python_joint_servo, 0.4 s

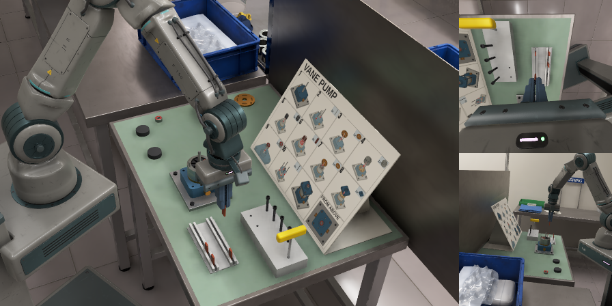R joints 23 30 -54 116 32 50 18, 243 -399 155, 0 0 -100, -93 38 0, 3. Torso joints 510. Base. Camera -439 -954 1047, 60 47 -65, 63 -78 1
arm.servo_j([0.395, 0.526, -0.938, 2.016, 0.561, 0.877, 0.314])
arm.gripper.move(0.003)
torso.move(0.510)
base.move(0.000, 0.000, 0.000)

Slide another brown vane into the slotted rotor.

arm.servo_j([0.096, 0.374, -1.050, 2.091, 0.423, 0.909, 0.466])
arm.gripper.move(0.000)
